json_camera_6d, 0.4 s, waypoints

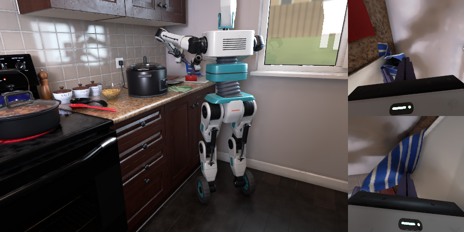R 174 -413 2162, -21 49 84, 27 86 -44, 2. L 121 -536 2156, 49 19 85, 21 -97 9, 2. Base. Camera 1226, -3 -95 -31
{"right": {"position": [0.174, -0.413, 2.162], "rotation": [0.940, -0.134, 0.313, 0.268, 0.859, -0.436], "gripper": 0.002}, "left": {"position": [0.121, -0.536, 2.156], "rotation": [-0.846, -0.134, 0.516, 0.211, -0.973, 0.094], "gripper": 0.002}, "base": [0.000, 0.000, 0.000]}

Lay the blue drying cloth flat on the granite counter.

{"right": {"position": [0.190, -0.423, 2.131], "rotation": [0.907, -0.161, 0.390, 0.332, 0.843, -0.423], "gripper": 0.016}, "left": {"position": [0.121, -0.529, 2.159], "rotation": [-0.845, -0.134, 0.517, 0.214, -0.972, 0.097], "gripper": 0.000}, "base": [0.000, 0.000, 0.000]}
